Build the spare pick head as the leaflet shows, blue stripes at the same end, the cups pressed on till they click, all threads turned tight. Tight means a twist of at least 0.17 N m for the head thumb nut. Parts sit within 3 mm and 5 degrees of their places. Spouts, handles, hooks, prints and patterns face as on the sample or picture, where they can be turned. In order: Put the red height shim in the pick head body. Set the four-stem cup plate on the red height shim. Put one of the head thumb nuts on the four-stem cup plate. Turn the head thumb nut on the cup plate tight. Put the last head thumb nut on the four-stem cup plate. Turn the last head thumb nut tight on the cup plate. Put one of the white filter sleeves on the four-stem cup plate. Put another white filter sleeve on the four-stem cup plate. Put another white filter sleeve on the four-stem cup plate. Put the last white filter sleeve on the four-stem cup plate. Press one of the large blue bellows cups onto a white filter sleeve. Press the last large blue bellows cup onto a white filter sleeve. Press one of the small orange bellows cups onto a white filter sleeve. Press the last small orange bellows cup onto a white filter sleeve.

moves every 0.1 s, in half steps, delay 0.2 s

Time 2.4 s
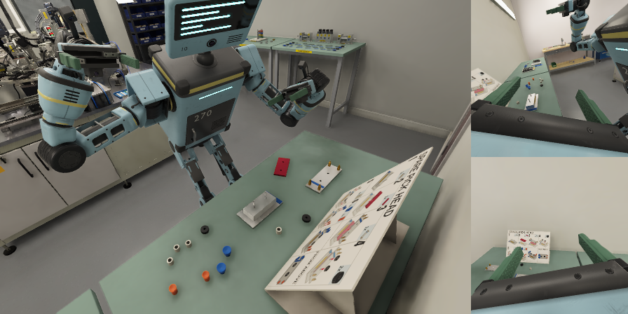C537 R428525374574507433436477427110e357588386 L530583438421507439447543573110e561639518

hold
R498494501 L500494500e505490506
R497480503e484478512 L498478501e513470515
R498462504499500498500e475460520 L498460501499500498500e517450520
R498448504e474446522 L500448503e517438520
R497444503e476442521 L500446500499500498500e514434517
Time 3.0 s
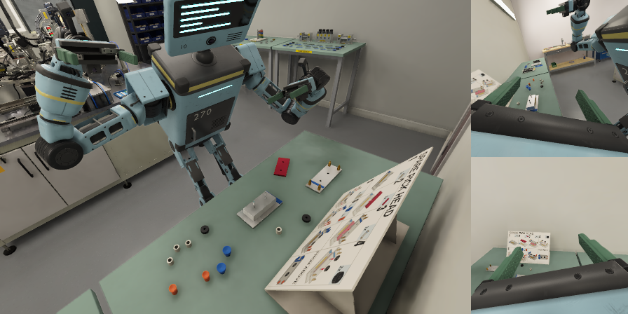C537 R427520374574506433436477427110e353583389 L529578438421507439447543573110e563632520

R498452501e485450516 L500452500e507440515
R500458500e491456511 L500458500e503446516
R502462499e494462508 L500462500e499450517
R502468499e497466508 L500468500e496450520
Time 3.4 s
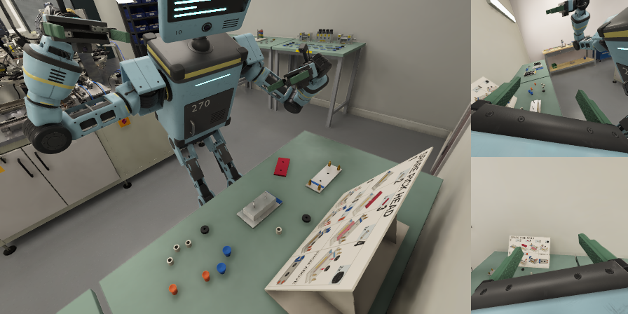C537 R427509375574506433436477427110e349571393 L529566438421507439447544573110e566619524

R505480496e504480502 L502482499501500502500e491456524
R506498495501500502500e504496502 L503500497503500503500e495478518
R503506495 L503506497e499494508
R502504499
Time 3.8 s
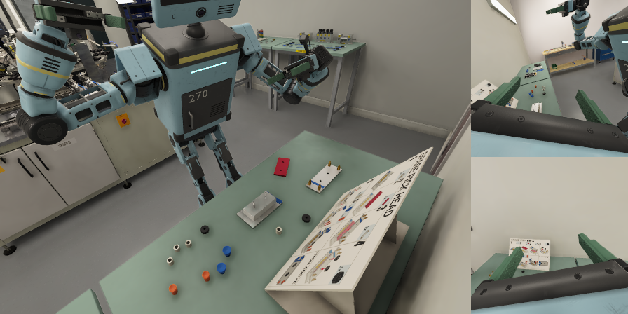C537 R428504374574506433436477427110e350566394 L530562438421507439447543573110e564610528

hold
hold
hold
B504495500
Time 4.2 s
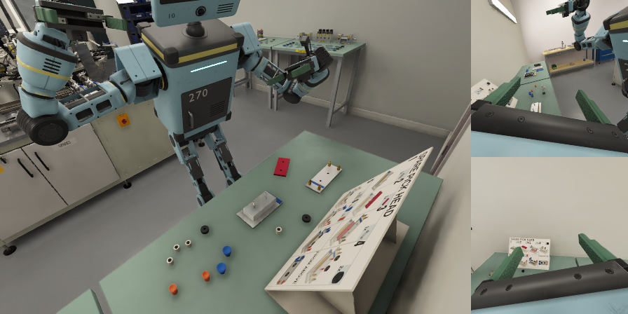C537 R428505374574507433436477427110e349567394 L530563438421507439447542573110e565610528

B511488501
L498500494 B519481502
B525475503
B529471503
